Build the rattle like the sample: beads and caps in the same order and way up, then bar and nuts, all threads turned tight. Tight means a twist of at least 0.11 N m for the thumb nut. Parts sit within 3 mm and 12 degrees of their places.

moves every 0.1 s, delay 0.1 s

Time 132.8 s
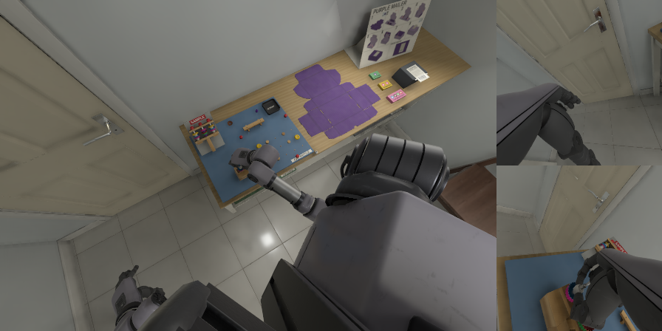C571 R491694315500600500408500540005t515531609i522557610m505544566r488542559l473539554e574648253 L415673206500600500586500449096t515512623i526395624m505394625r484394622l460398603e505650161

hold
Rt501499500i500502500
Rt500499500
Rt500495500i500506500
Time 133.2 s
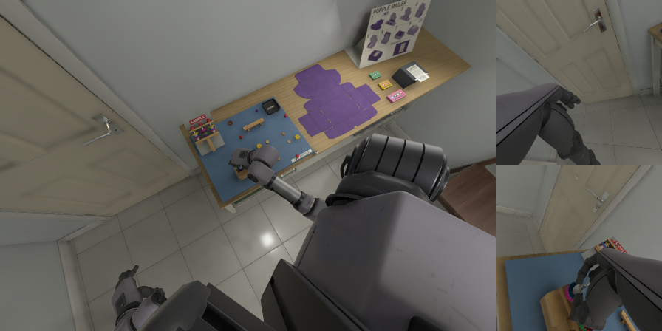C571 R491694315500600500408500540007t515529608i522559610m505544566r488542559l473539554e574648253 L415673206500600500586500449096t515512623i526395624m505394625r484394622l460398603e505650161

Rt500493500i501509500m500500504r500499503l500499503
Rt501496500i501507500m500500506r500499505l500499504
Rm500500506r500499505l500499504
Rt500501500m500500504r500499504l500500503
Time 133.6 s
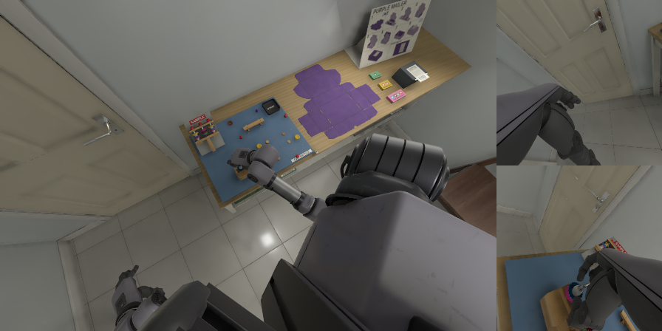C571 R491694315500600500408500540016t515524608i523567610m505544571r489541563l473538557e574648253 L415673206500600500586500449096t515512623i526395624m505394625r484394622l460398603e505650161

Rt500501500
hold
Rr500500501
R500498500
R500495500
R500491500
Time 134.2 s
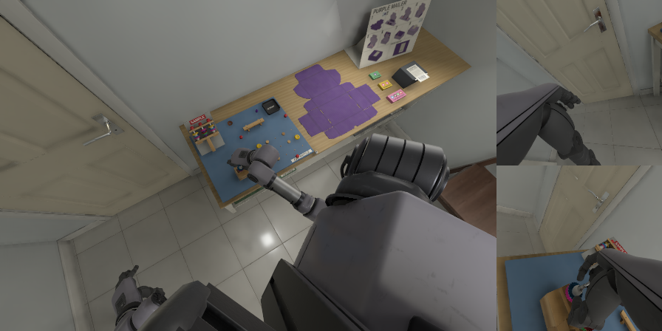C571 R491694315500600500408500540015t515525608i523567610m505544574r489540566l473538559e574648253 L415673206500600500586500449096t515512623i526395624m505394625r484394622l460398603e505650161

R500487501
R501480507
R504471518500501500500
R508472532500505500500
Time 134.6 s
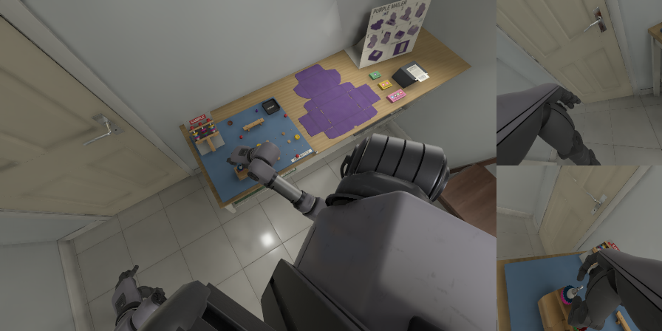C571 R491688316500600500408500540015t515525608i523567610m505544574r489540566l473538559e574648255 L415673205500600500586500449096t515512623i526395624m505394625r484394622l460398603e505650161

R512482544500511500500
R513493552500514500500
R513502554500515500500
R513509553500515500500
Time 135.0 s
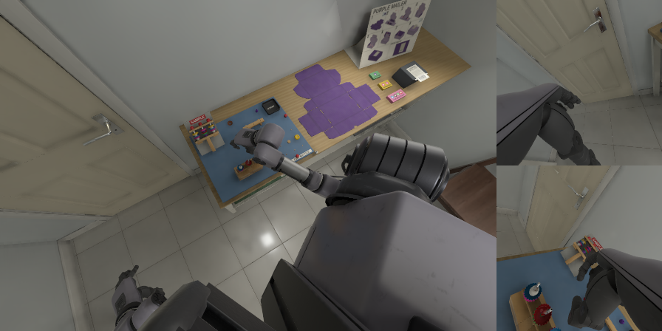C571 R496680336500600500416500554015t515525608i523567610m505544574r489540566l473538559e586645285 L415673206500600500586500449096t515512623i526395624m505394625r484394622l460398603e505650161

R513513551501515500500
R513516551501516500500
R513518551501516500500
R513519549501515500500
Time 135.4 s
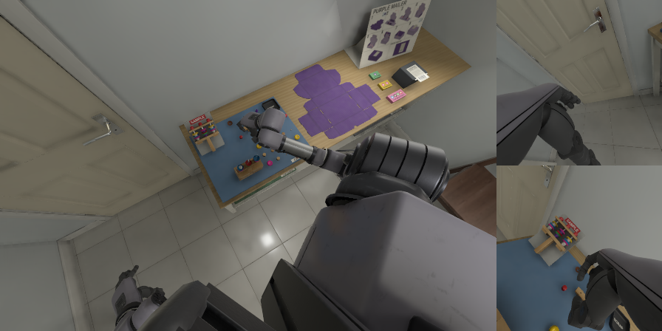C571 R501685356500600500428500570015t515525608i523567610m505544574r489540566l473538559e589640298 L415673206500600500586500449096t515512623i526395624m505394625r484394622l460398603e505650161

R513521549501515500500
R513523549500516500500
R512524548500515500500
R512526548501515500500
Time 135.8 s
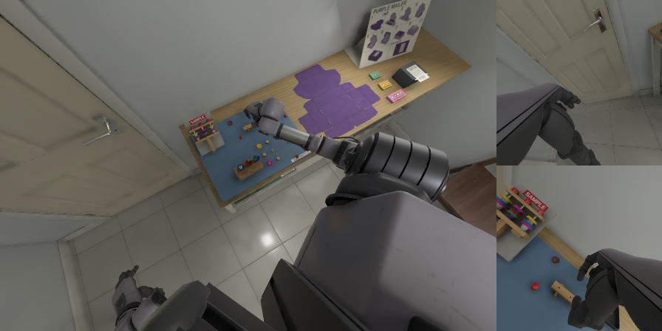C571 R503692380500600499450501586015t515525608i523567610m505544574r489540566l473538559e577636308 L408671206500600500586500448096t515512623i526395624m505394625r484394622l460398603e498648160

R512527547501516500500
R511527544501515499500
R509526540501513499500
R507523533501510500500
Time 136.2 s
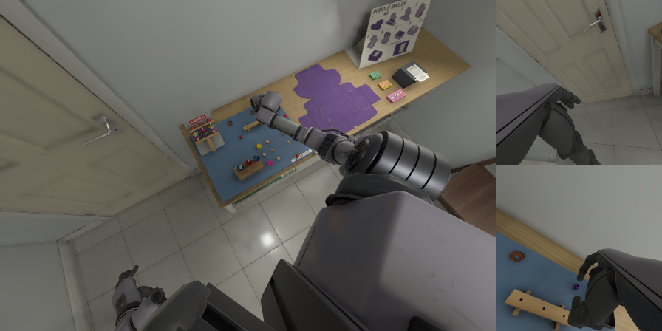C571 R512704398500600499466501594015t515525608i523567610m505544574r489540566l473538559e572638314 L415673206500600500586500449096t515512623i526395624m505394625r484394622l460398603e505650161

R505517522
R503512512
R501508506
R499504502
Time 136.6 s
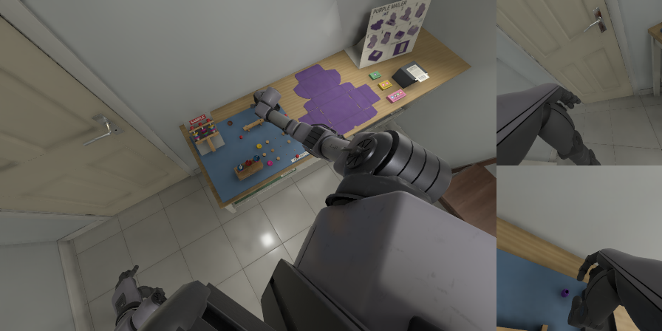C571 R515711410499600500475500597015t515525608i523567610m505544574r489540566l473538559e560637319 L415673206500600500586500449096t515512623i526395624m505394625r484394622l460398603e505650161

R500502500
R500501500
hold
hold
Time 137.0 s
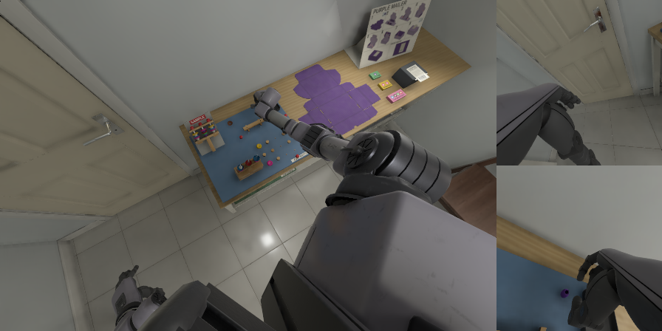C571 R515712410500600500475500597015t515525608i523567610m505544574r489540566l473538559e559637319 L415673206500600500586500449096t515512623i526395624m505394625r484394622l460398603e505650161

hold
R497507499
R495514499
R496517499
R498516500
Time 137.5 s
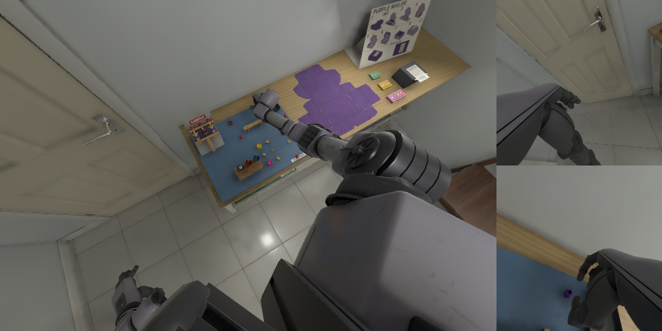C571 R510713410500600500476500597015t515525608i523567610m505544574r489540566l473538559e551635318 L408671206500600500586500448096t515512623i526395624m505394625r484394622l460398603e498648160

R499514500
R499511500
R500507500
R501504500
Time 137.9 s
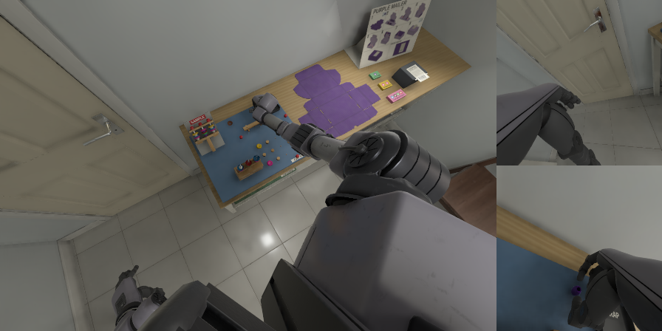C571 R513721410500600500475500597015t515525608i523567610m505544574r489540566l473538559e549636320 L415673206500600500586500449096t515512623i526395624m505394625r484394622l460398603e505650161

hold
hold
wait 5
Rt500503500i500496500
Rt500505500i499495500
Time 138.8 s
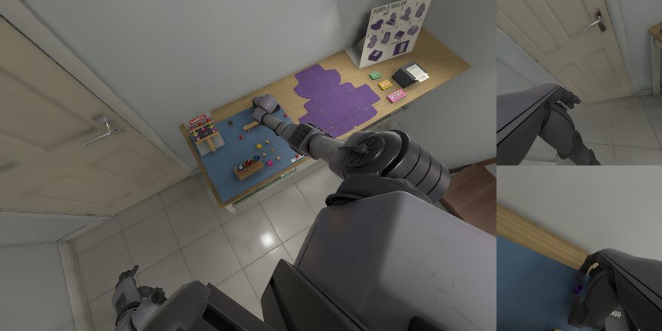C571 R513722410500600500475500597015t515525608i523567610m505544574r489540566l473538559e548636320 L415673206500600500586500449096t515512623i526395624m505394625r484394622l460398603e505650161

Ri500495500
Ri499494500
Rt500502500i499494500
Ri500494500
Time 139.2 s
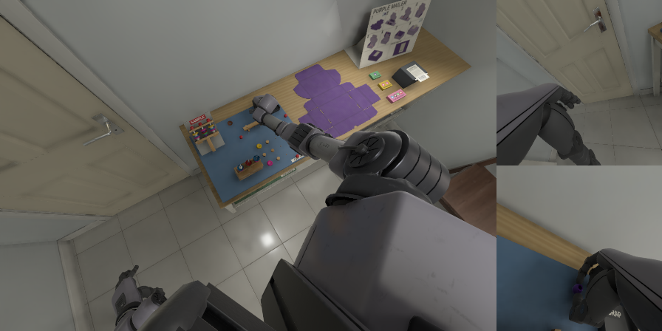C571 R513722410500600500475500597007t516530608i522560610m505544574r489540566l473538559e548636320 L415673206500600500586500449096t515512623i526395624m505394625r484394622l460398603e505650161

Rt500503500i500494499
Rt500500499i500498498
Rt501502498i500498497m500500498r500500497l500500498
Ri500498498m500500497
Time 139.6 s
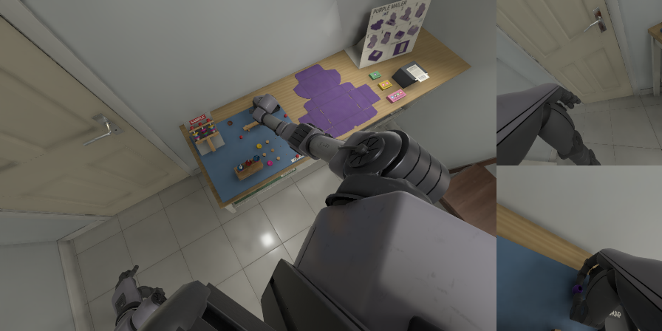C571 R513722410500600500475500597005t515530609i522557610m505544574r489540566l473538559e548636320 L415673206500600500586500449096t515512623i526395624m505394625r484394622l460398603e505650161

Rt501505499i500496499m500500497r500500497l500500497
R500498500m500500497r500500497
R500495500t500504499m500500497r500500497l500500498
R501492500m500500497l500501498
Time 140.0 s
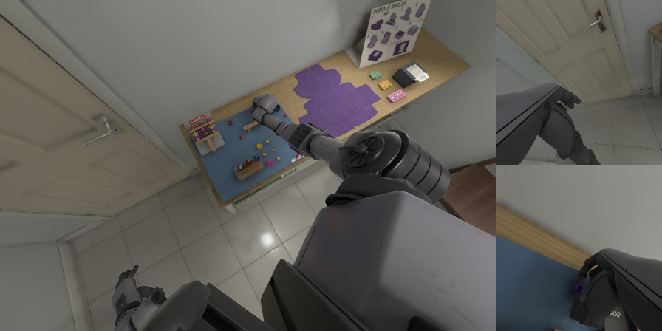C571 R513721410500600500475500597004t516531608i522556610m505544570r489540562l473538556e549636320 L415673206500600500586500449096t515512623i526395624m505394625r484394622l460398603e505650161

R501487500m500500497r500501498
R500483500
R500482500
R500484500
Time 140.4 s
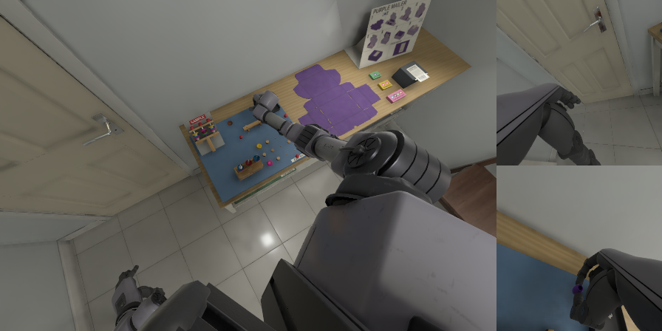C571 R513715410500600500475500597004t515531608i522556610m505544566r488541560l473539554e554637319 L415673206500600500586500449096t515512623i526395624m505394625r484394622l460398603e505650161

R500489500
hold
R500499500
hold
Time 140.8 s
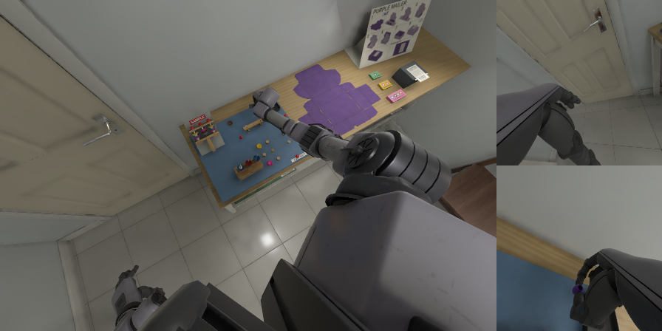C571 R513712410500600500475500597004t515531608i522556610m505544566r488541559l473539554e559637319 L415673206500600500586500449096t515512623i526395624m505394625r484394622l460398603e505650161

hold
B495501500
B483505500
B469509500
B459512500
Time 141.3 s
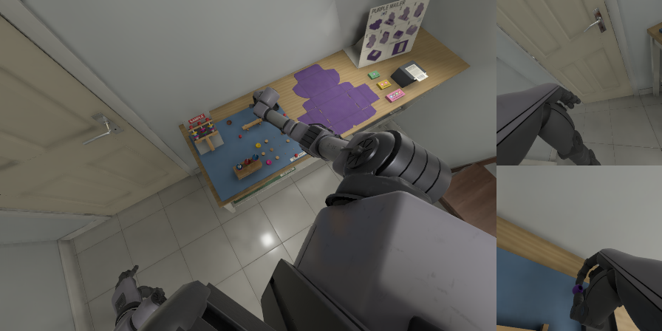C571 R516711407500600500474500597004t515531608i522556610m505544566r488541559l473539554e562637316 L418673202500600500586500449096t515512623i526395624m505394625r484394622l460398603e509650157

B460512500
R499499501500500500500 B469510500
R498499502 B485505500
hold
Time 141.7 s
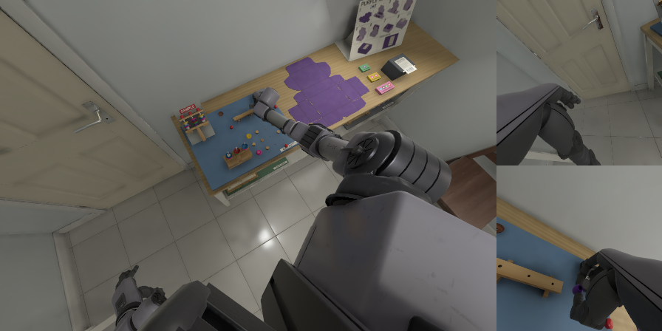C570 R517711414500600500475500597004t515531608i522556610m505544566r488541559l473539554e561636324 L418672210500600500586500449096t515512623i526395624m505394625r484394622l460398603e507649165

hold
hold
hold
hold
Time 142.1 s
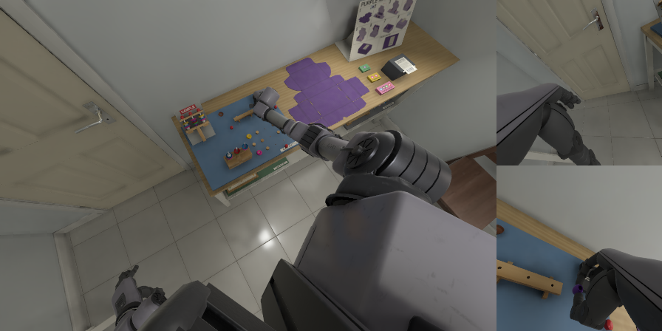C570 R516710415500600500475500597004t515531608i522556610m505544566r488541559l473539554e561636325 L417672211500600500586500449096t515512623i526395624m505394625r484394622l460398603e507649166

hold
R498497494
R495493487
R492489476500497500500
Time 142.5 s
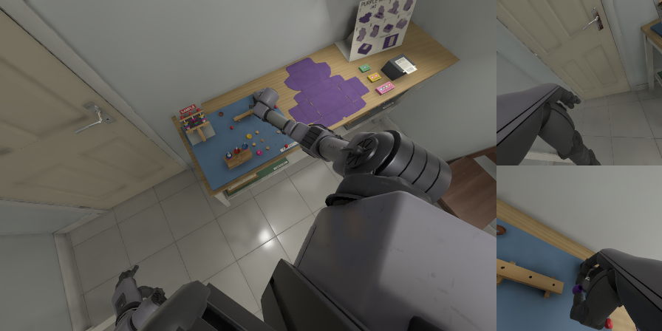C570 R515709413500600500475500597004t515531608i522556610m505544566r488541559l473539554e563637323 L417672211500600500586500449096t515512623i526395624m505394625r484394622l460398603e507649166

R488484468500493500500
R486481461500487500500
R485479458500482500500
R484478455499480500500
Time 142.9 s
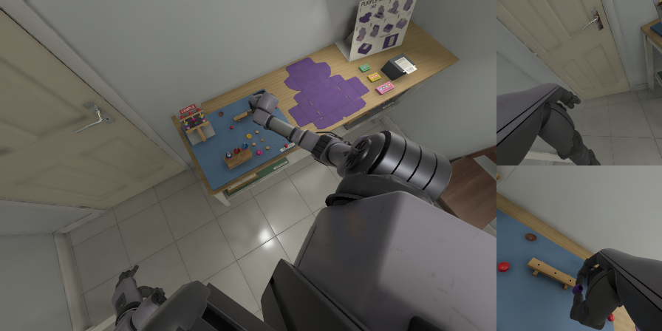C570 R509701397500600501458499591004t515531608i522556610m505544566r488541559l473539554e575639316 L417672211500600500586500449096t515512623i526395624m505394625r484394622l460398603e507649166

R484479456499480500500
R483479456499480500500
R483479455499480500500
R483479455499480500500
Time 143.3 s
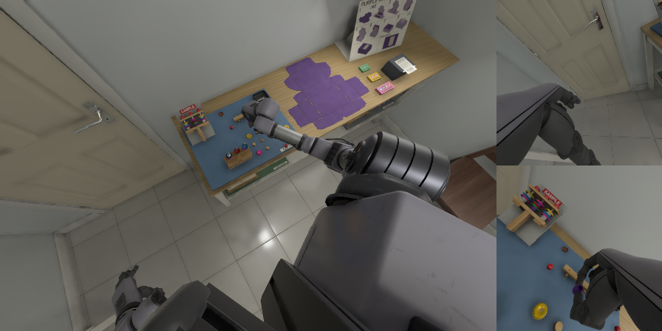C570 R503692378501600501434500575004t515531608i522556610m505544566r488541559l473539554e584639310 L417672211500600500586500449096t515512623i526395624m505394625r484394622l460398603e507649166

R483479455499480500500
R483480455499480500500
R484481456499481500500
R485483458499482500500
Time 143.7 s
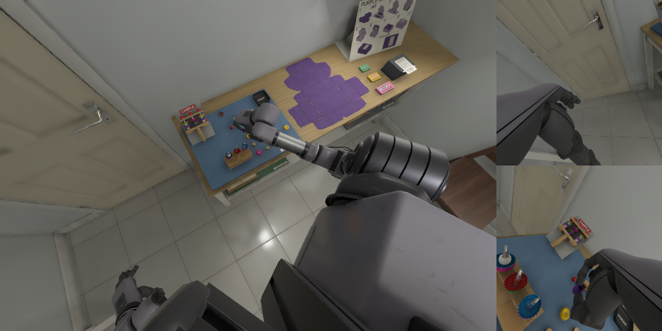C570 R496683359501600501416500554004t515531608i522556610m505544566r488541559l473539554e585642303 L417672211500600500586500449096t515512623i526395624m505394625r484394622l460398603e507649166

R486486464499484501500
R489491473499490501500
R493496482499496500500
R495499490
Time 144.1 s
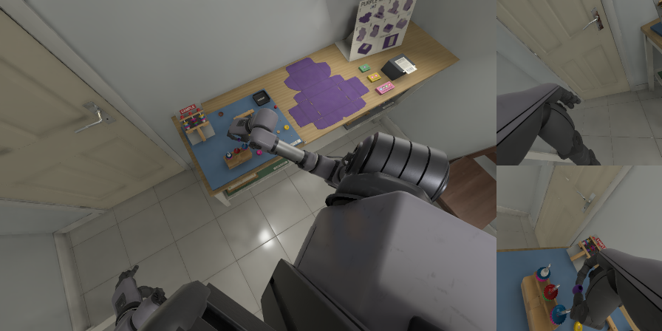C570 R491679346500600500409500540004t515531608i522556610m505544566r488541559l473539554e582645295 L417672211500600500586500449096t515512623i526395624m505394625r484394622l460398603e507649166

R497501495
hold
R500501499
hold
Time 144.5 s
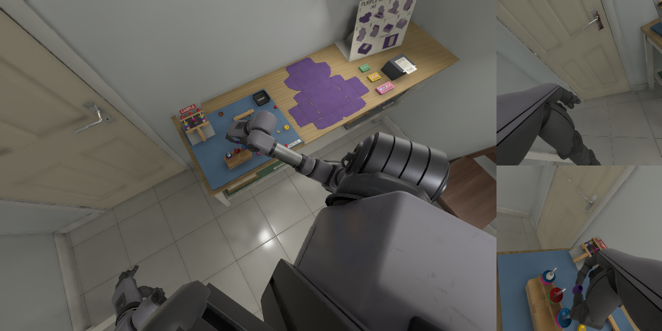C570 R491679345500600500409500540004t515531608i522556610m505544566r488541559l473539554e580646293 L417672211500600500586500449096t515512623i526395624m505394625r484394622l460398603e507649166

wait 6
R499500500
hold
hold
hold
R498501496
